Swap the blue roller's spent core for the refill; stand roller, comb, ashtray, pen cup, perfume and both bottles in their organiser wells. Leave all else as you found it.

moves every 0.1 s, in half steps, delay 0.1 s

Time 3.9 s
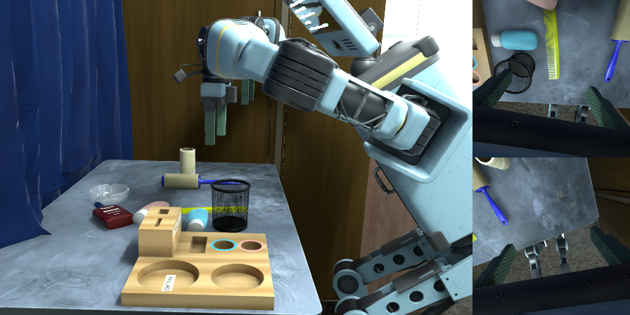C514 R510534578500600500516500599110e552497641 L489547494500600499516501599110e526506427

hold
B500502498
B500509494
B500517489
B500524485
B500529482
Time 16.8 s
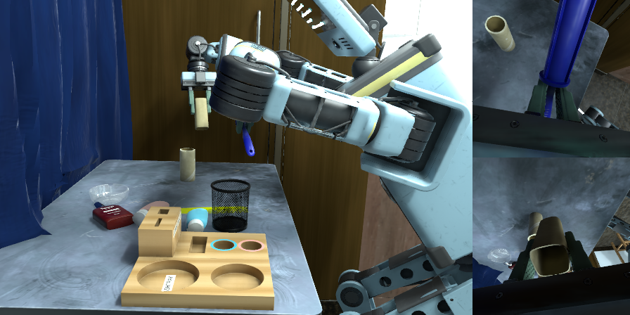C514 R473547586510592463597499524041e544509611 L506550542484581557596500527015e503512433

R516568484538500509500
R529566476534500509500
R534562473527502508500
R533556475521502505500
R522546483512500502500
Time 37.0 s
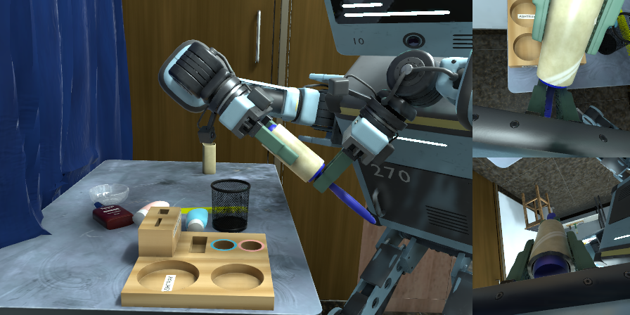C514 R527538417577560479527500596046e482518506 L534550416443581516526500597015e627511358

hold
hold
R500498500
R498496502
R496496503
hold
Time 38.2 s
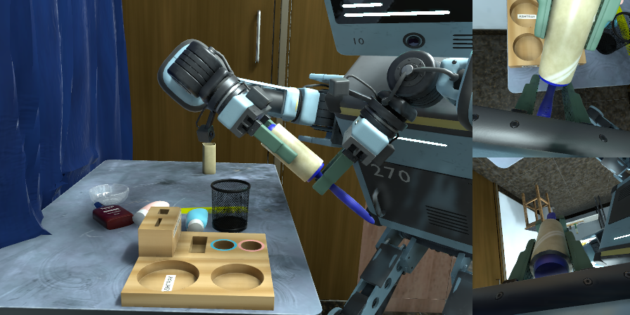C514 R527538418577560478527500596041e482518506 L534550416443581516526500596041e627511358

hold
hold
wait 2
R487498506503498506500 L510486497
R468492515504494514500 L521472493
R449486524505492523500 L529460492
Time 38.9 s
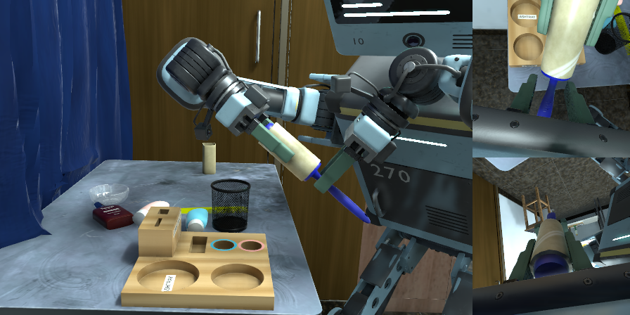C514 R524537419576562480526500597041e482518506 L536548415443581516526500596042e627511358

R434484530509492531500e510456501 L533458491
R424480533509490535500e512454500 L531466487
R422478534507490535500e512456500 L529478480
R420478534505488536500 L536486466
R418480534507488537500 L544492457
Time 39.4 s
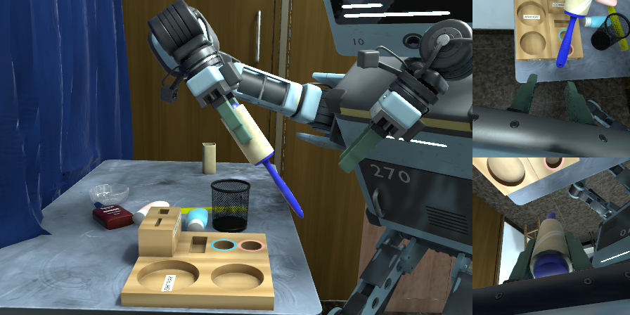C514 R506532427556582490517500599041e484508506 L544539411443580516526500596042e636508357

R418480534507490537500 L546494453
R420478534506490538500 L542494455e560512495
R418478534504490538500 L532494467e546504499
R418476532503488536500 L523496478
R423478529503490534500 L512500488
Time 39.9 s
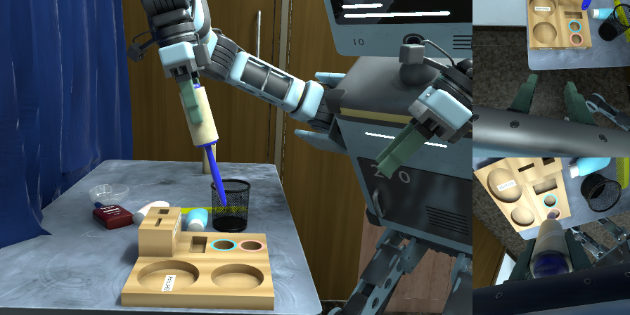C514 R484526436525597498507500600041e487500507 L554537400443580516526500596042e652512355

R431482526503492532500
R445490522502492526500
R458498516501494518500
R475514508500496512500e498498514
R488524504
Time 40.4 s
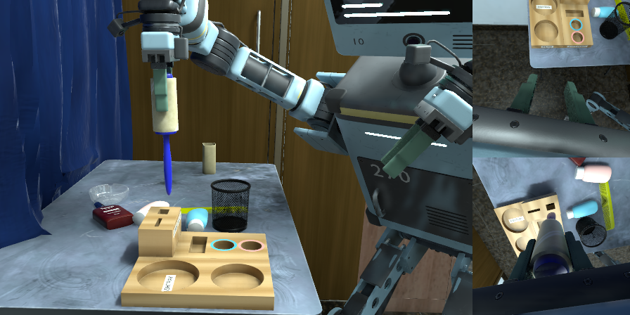C514 R469524441502600501500499600041e488496510 L555537399443581516526500596042e654512355

R496518503
R498506500
hold
hold
R502512500498502502500
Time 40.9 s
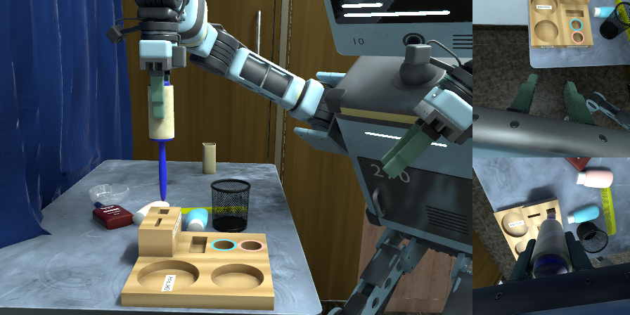C514 R468527442501600501500499600041e487497512 L555537399443581516526500596042e654512355

R504524501499502504500
R502528502
R502528500
R500530498
R500534500
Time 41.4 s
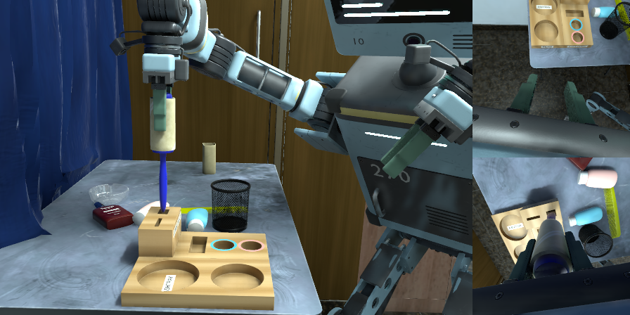C514 R468533442499600500501500600041e486499514 L555538399443581516526500596042e654512355

R500540500
R500544500
R500546500
R500544500
R500536500e497508507
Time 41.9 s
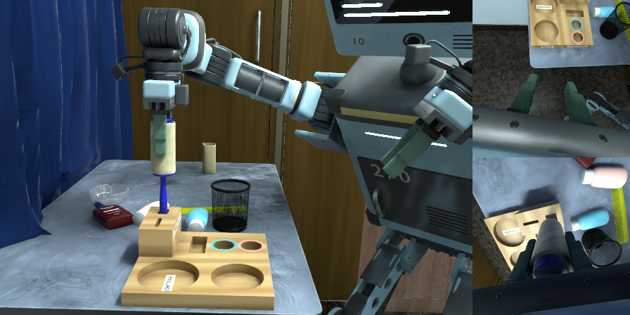C514 R468544442499600500501500600041e483504516 L555537399443581516526500596042e654512355

R500528500
R500514500
hold
hold
hold
R500500500500500500521
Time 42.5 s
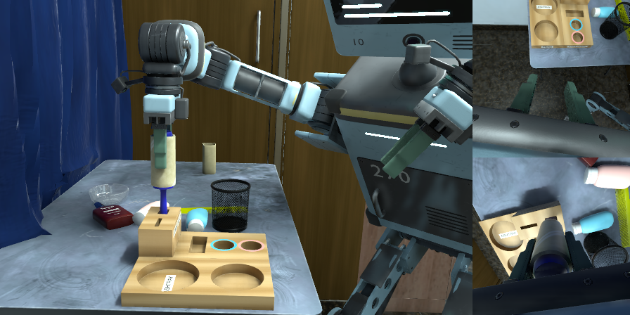C514 R468549442499600500501500600041e483506517 L555537399443581516526500596042e654512355

hold
hold
hold
hold
hold
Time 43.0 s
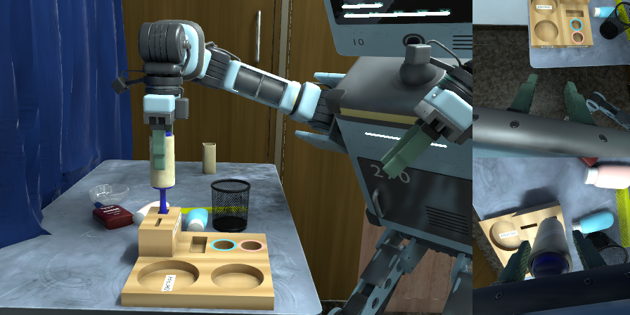C514 R468549442499600500501500600062e483506517 L555537399443581516526500596042e654513355

R500480500
R500460500
R500438502
R499426504500502498500
R491432509499508494500
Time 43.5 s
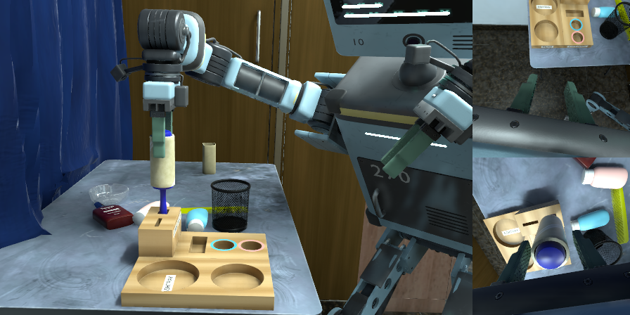C514 R468542442499600500501500600062e484503516 L555538399443581516526500596042e654513355

R483450519501514490500
R472466530500520486500
R463476538497524482500
R460490542497528480500
R458504543495530479522
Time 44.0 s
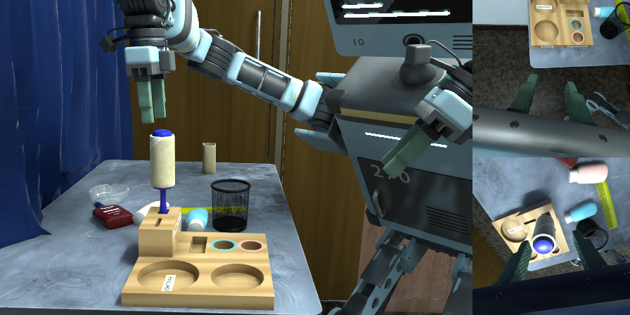C514 R462529448510600498515500599062e485500516 L555538399443581516526500596042e654513355

R456516543495530479500
R456526543493530479500e490520528
R457534541491530479500
R455542541491530481500
R455552541491528481500
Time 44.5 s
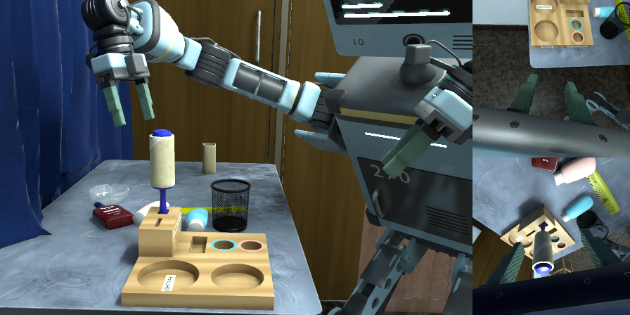C514 R451533459527595487542500591084e482505523 L555537399443581516526500596042e654513355

R455560541489528481500
R455570539487528484500
R455578537487528484500
R459582534488526486500
R464584530488524488500
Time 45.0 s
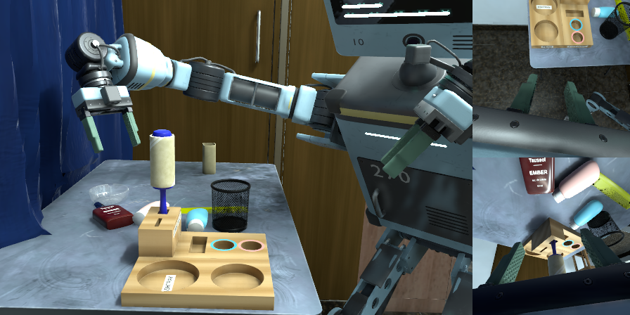C514 R439550470538587469564499576084e479517532 L555537399443581516526500596042e654513355

R473576524489518492500
R480564517493514493500
R489548508495508497500
R496536501
R500518498500502500500
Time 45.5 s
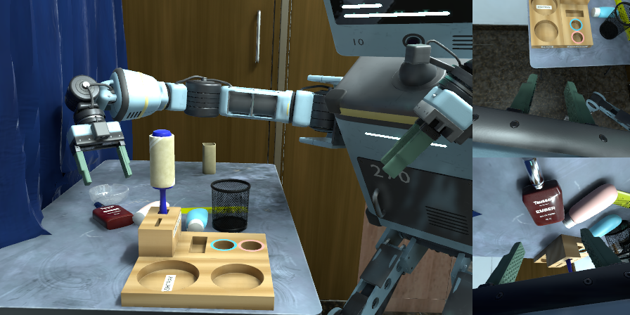C514 R432569475539581456576500565084e479528536 L555537399443581516526500596042e654513355

hold
R500500500
hold
R500504500
R504516497e501500504
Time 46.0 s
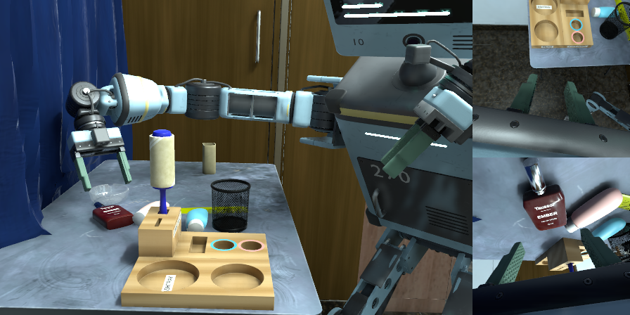C514 R432571475538581456576500565084e479529537 L555537399443581516526500596042e654513355

R507530493500498500500e503502504
R510544488
R512554486
R508556489
R505548491
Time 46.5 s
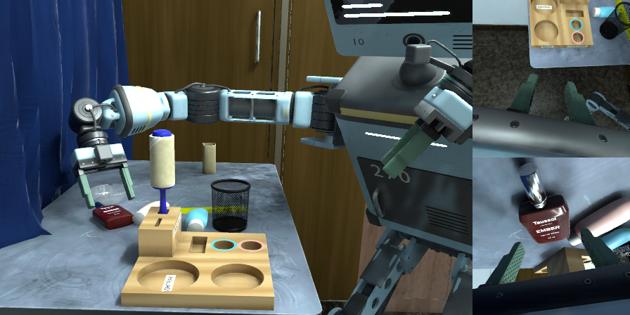C514 R434582473539581456576499566084e479531537 L555538399443581516526500596042e654512355

R503538495498500500500
R502528500
R500516502
hold
hold
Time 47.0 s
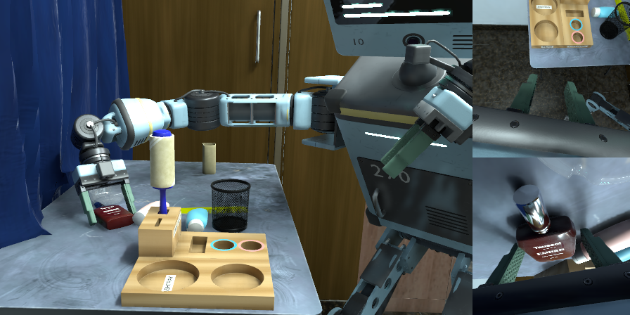C514 R435590472539581455576500566084e479535537 L555537399443581516526500596042e654512355

R500500500500500500481
hold
hold
R500500500
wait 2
R500480500502498502497
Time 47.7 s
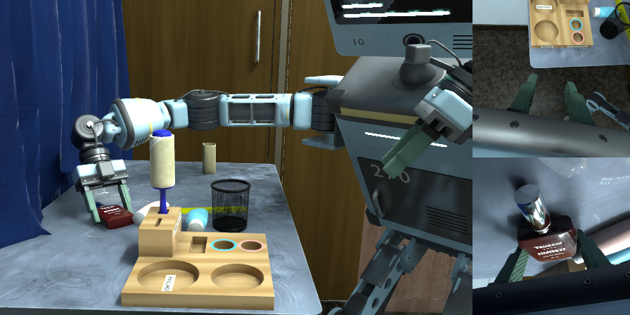C514 R435590472539581455576500566068e479535537 L555537399443581516526500596042e654512355

R502458500503496504500
R506430497505492507500
R510412499510486511500
R514398498514480514500
R516398498519478517500
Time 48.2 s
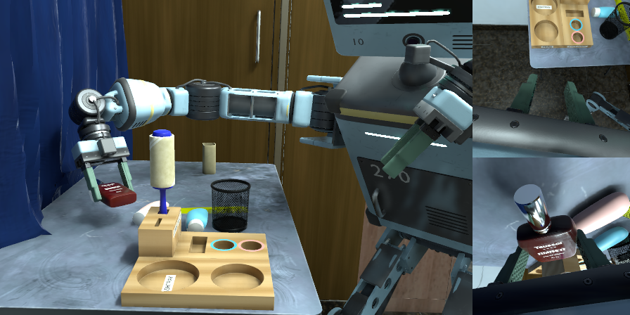C514 R436574472536585463570501571068e479529538 L555537399443581516526500596042e654512355

R518398495519476519500e507438481
R521400495519478521500
R527402492518480526500
R531406489518482528500
R536410485518482528500
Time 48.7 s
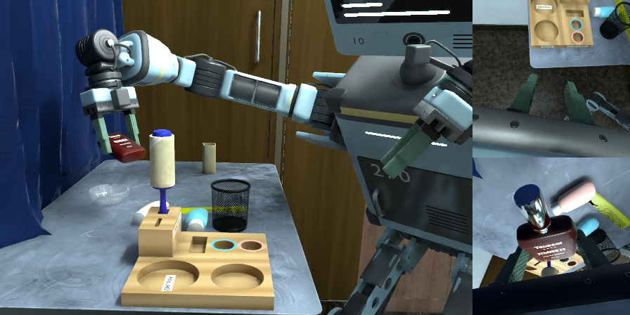C514 R442547470522596485554501584068e480514534 L555538399443581516526500596042e654512355

R542416482518484528500
R550424481517488530500e517448489
R556432480517490532500e519450491
R563442477515488532500e519454491
R569452472515488532500e518458487 L500498500
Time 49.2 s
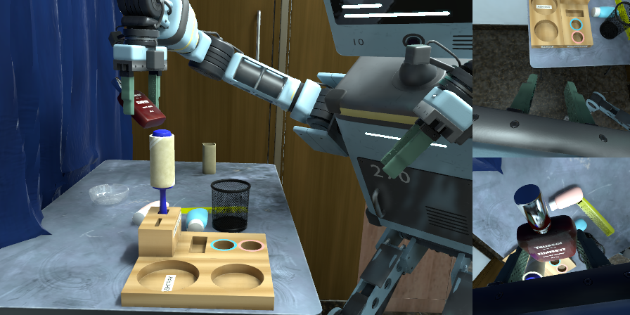C514 R455527465494600503543500590068e484500532 L555537399443581516526500596042e654513355

R573470471515486530500e518464483
R576486467513484531500e515470480
R574506465510480529500e511478478
R571524463508476525500e509484476
R559546463507474523500
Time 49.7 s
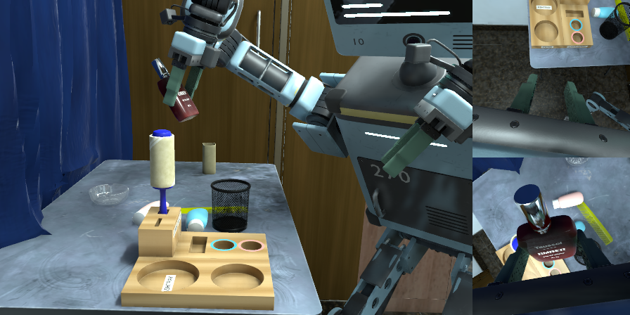C514 R474523457465593510528500596068e489491527 L555537399443581516526500596042e654512355

R547560463505472523500
R537574460503472524500
R526584458502474526500
R515588453502480530500e498516444
R505588453503486532500e502516433
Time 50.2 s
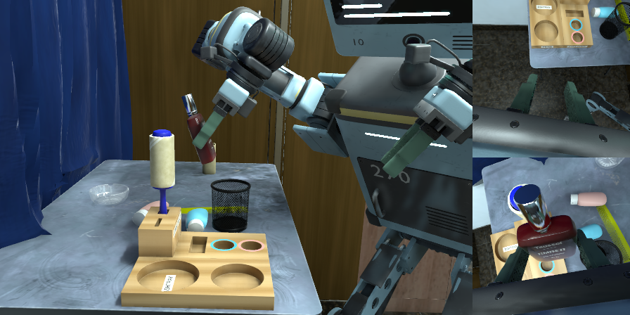C514 R485542446442582502504500600068e488493518 L555537399443581516526500596042e654512355

R499586454501492534500e505522422
R496584456499498535500e508530416
R495576464500500528500e509532424
R495566477501502520500
R496548488500502512500
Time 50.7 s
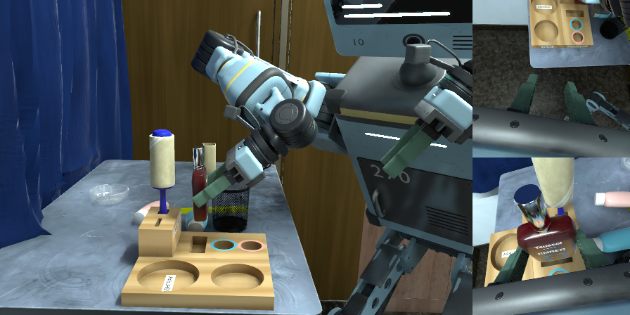C514 R485564435421562500499499600068e490500498 L555537399443581516526500596042e654512355

R497536494
R500518498
hold
hold
hold
R500512500
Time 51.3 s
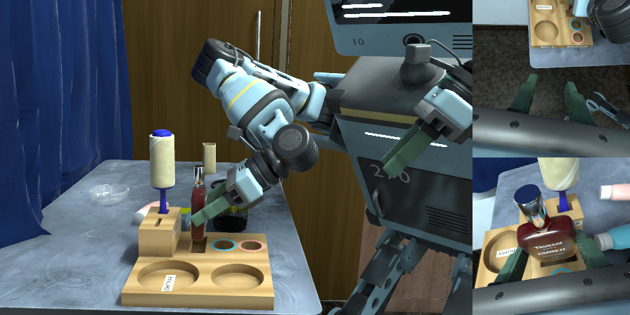C514 R484570434419559500500500600068e490505492 L555537399443581516526500596042e654512355

R500526502500498498500
R500534502
R498530500
R500528500
R500526500
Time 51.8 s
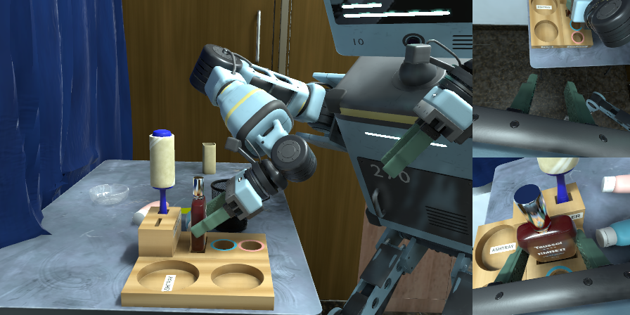C514 R484577434420560500499500600068e489508491 L555537399443581516526500596042e654512355

R502516500
hold
hold
R500498500
R500500500500500500512
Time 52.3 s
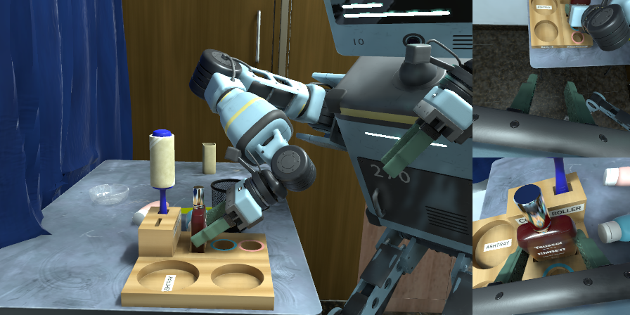C514 R484580434420560500499500600068e489510490 L555537399443581516526500596042e654512355

hold
R500500500
hold
hold
hold
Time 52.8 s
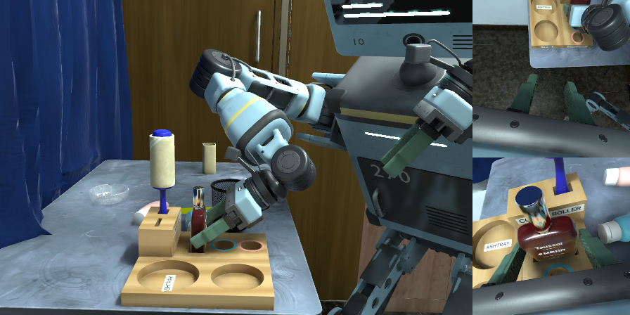C514 R484580434420560500499500600080e489510490 L555537399443581516526500596042e654512355

hold
hold
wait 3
R508484501
R518464499
R528442500
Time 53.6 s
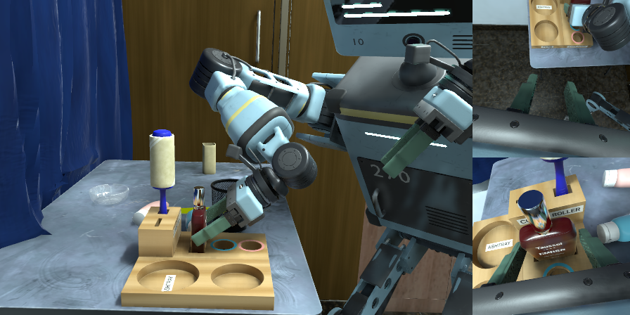C514 R485578434420560500499500600080e489510490 L555537399443581516526500596042e654512355

R535432501
R535432501
R531442502
R522456509
R517468520e506474513
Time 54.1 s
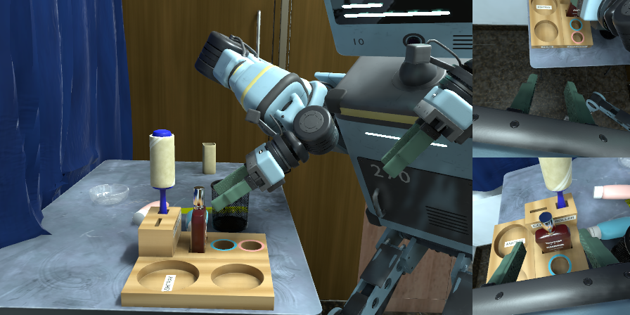C514 R494562435420560499499500600080e492501491 L555537399443581516526500596042e654512355

R515472536
R519472544
R516478540
R510484529
R506492515
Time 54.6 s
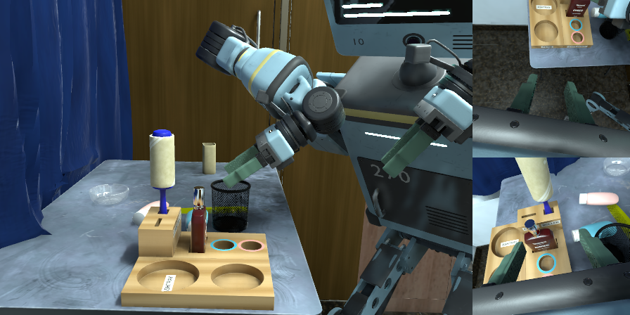C514 R498555444420560499499500600080e493495497 L555537399443581516526500596042e654512355

hold
hold
hold
B500501498
B502505494
B504510488
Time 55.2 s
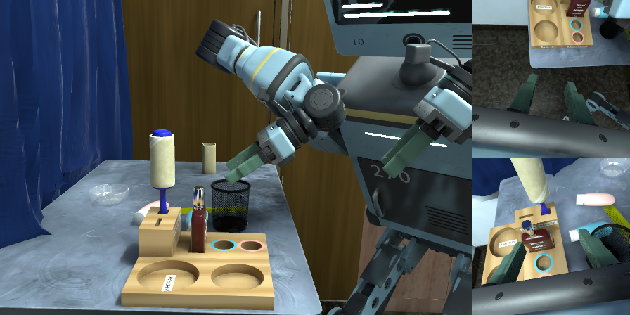C514 R498554445420560500499500600080e493494498 L555537399443581516526500596042e654512355

B505515481
B507520474
B509524469
B510528464
B511531460
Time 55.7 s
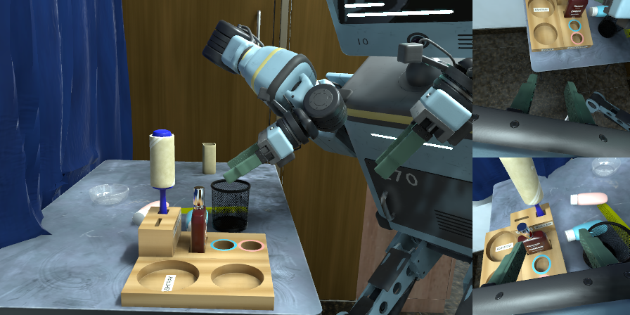C514 R498554447420560506507500600080e497494500 L552537396444581520534500594042e646512344

B512533457
B514535455
B514536453
B514536452
B514536453
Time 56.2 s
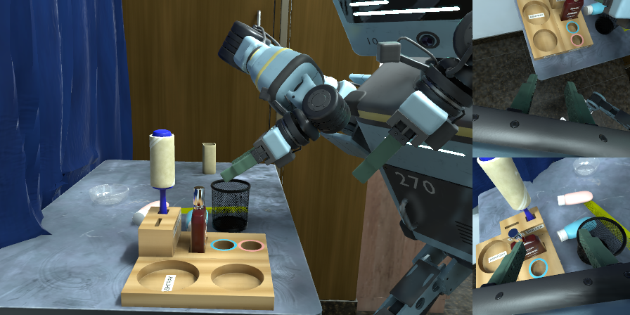C514 R499554449422560519523500597080e506494502 L543537391448581529549500587042e628512324

B513535454
B512533457
B512531460
B511528464
B509524469
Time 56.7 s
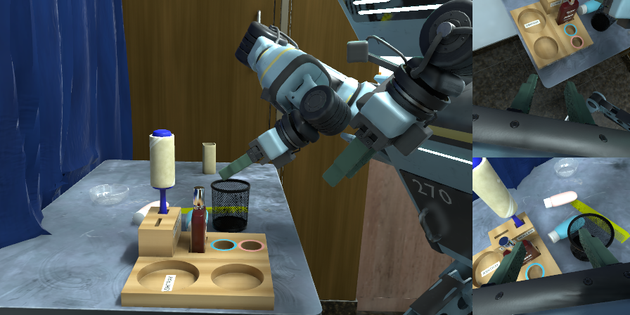C514 R500554452426560532539500592080e515494503 L534537387454581537563500578042e606512307

B507519475
B505514481
B503510487
hold
hold
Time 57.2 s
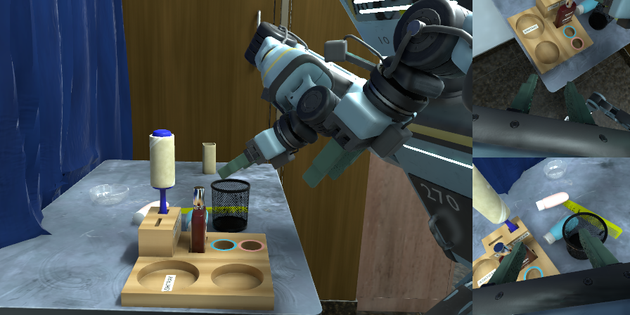C514 R500554453429560538547500588080e520494502 L528537386457581541569500572042e593512300

hold
hold
hold
R485502510500498498500
R469506523497496494500
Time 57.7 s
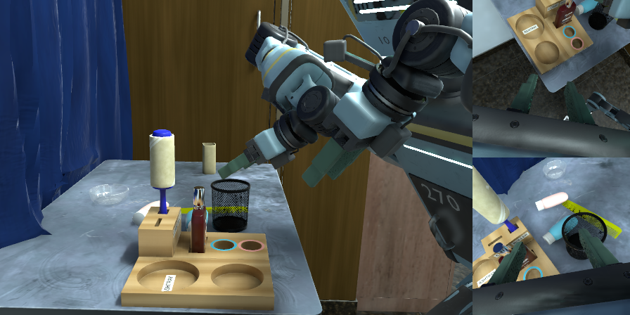C514 R500554453429560538547500588080e521494502 L528537386457581541569500572042e593512300

R451510538495494491500
R436512548494492489500
R425514553494490489500
R421514556494490487500e517536586
R422514558494490487500e516548583
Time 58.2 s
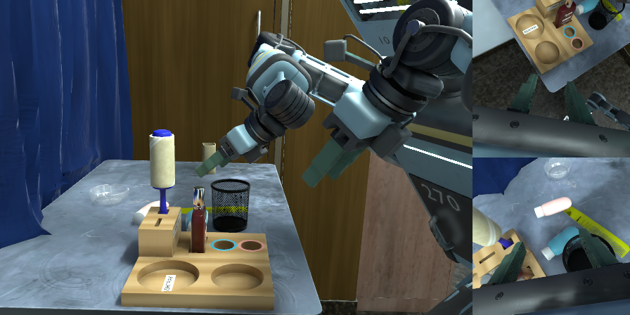C514 R486556463433567531542500591080e522499521 L528537386457580541569500572042e593512299

R422514558494490487530e516548570
R422514558494490487500e515552558
R421514556494490487500
R422514558494490487500
R422512558496490486500
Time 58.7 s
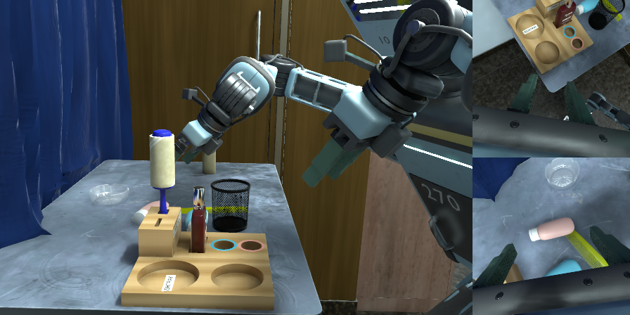C514 R465560479440577522534500594110e527512538 L528537386457581541569500572042e593512299

R424514558496490486500
R424514558496490486500
R422512558496490486500
R423512556496490488500
R425512553496490488500
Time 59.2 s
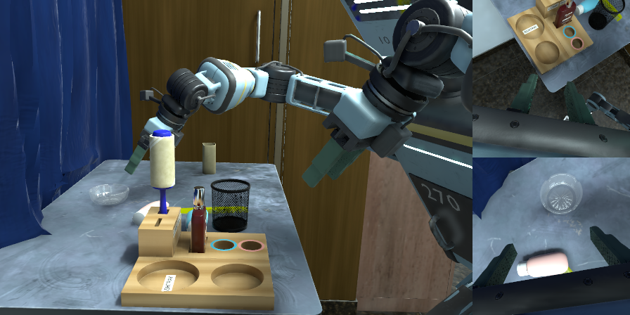C514 R443564494449585513525500597110e527516541 L528537386457581541569500572042e593512299

R431512551498490488500
R442512543499492490500
R454514533499494492500
R469518521499496496500
R481522511500498498500
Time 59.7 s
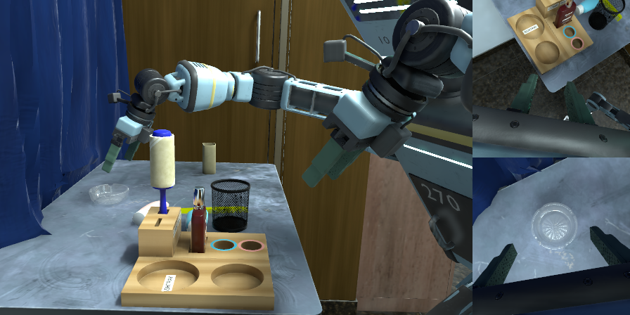C514 R427567506457590508518500598110e521520533 L528537386457581541569500572042e593512299

R492514503
R498506500
hold
hold
R498512500
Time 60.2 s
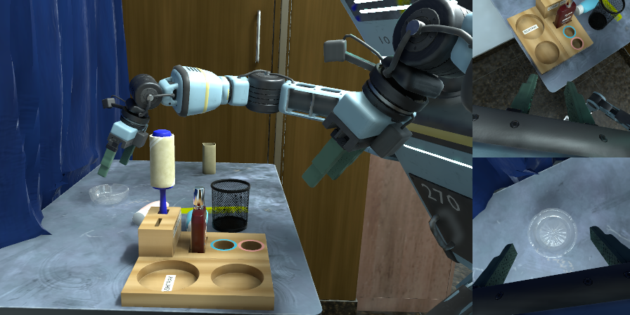C514 R424571508458591507516500599110e520522530 L528537386457581541569500572042e593512299

R494526499502500500500
R492538499
R492540499
R492540501
R492538501
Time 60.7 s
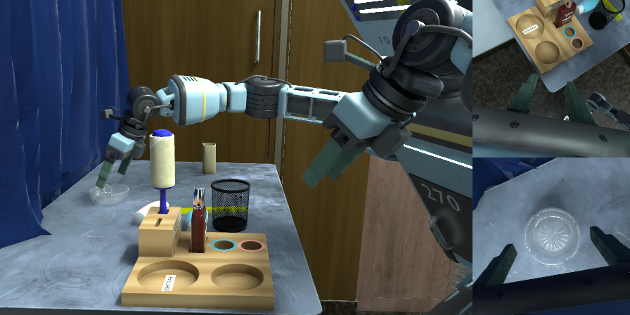C514 R422579508459591507516499599110e519525529 L528537386457581541569500572042e593512299

R492532501
R494524501
R496512501
hold
hold
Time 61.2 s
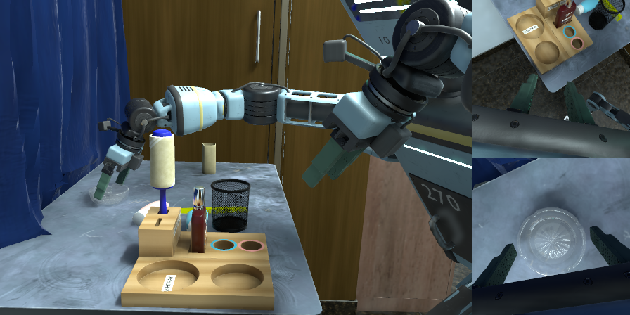C514 R421585508459591507516499599110e517529527 L528537386457581541569500572042e593512299

R500500500500500500485
hold
hold
hold
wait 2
R500480500
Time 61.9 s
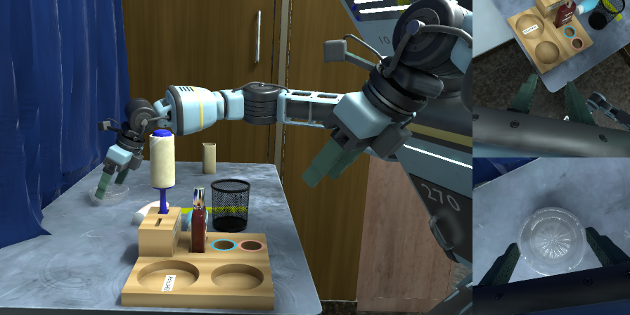C514 R421585508459591507516499599098e517529526 L528537386457581541569500572042e593512299

R502458498e504472501
R501432494
R504420485500502500500
R507422465500504500500
R512430444500506502500
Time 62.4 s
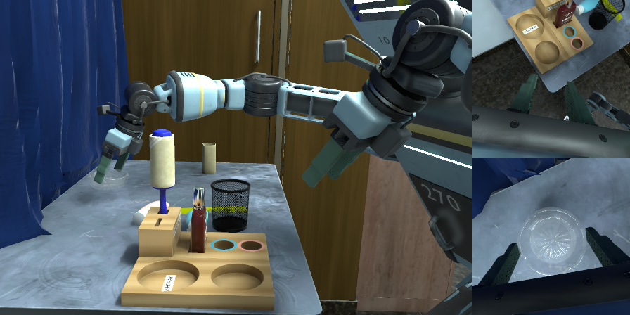C514 R421573507459591508517500599098e518522526 L528537386457581541569500572042e593512299

R515436425500510502500
R520438414500510500500
R521440410500510500500
R523444410500510500500
R523450408500510500500
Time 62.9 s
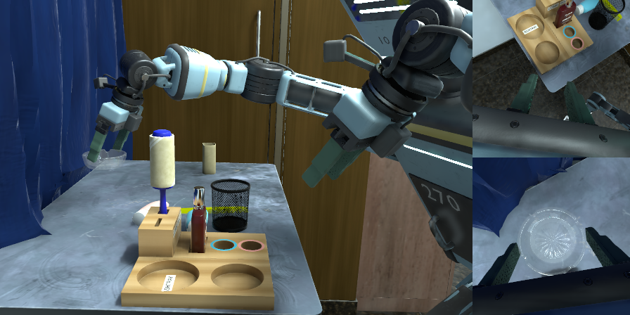C514 R426556487459590511525499597098e516513517 L528537386457581541569500572042e593512299

R525456405500510500500
R526464401500508500500
R525474397500506500500
R523484396
R521492394498500498500
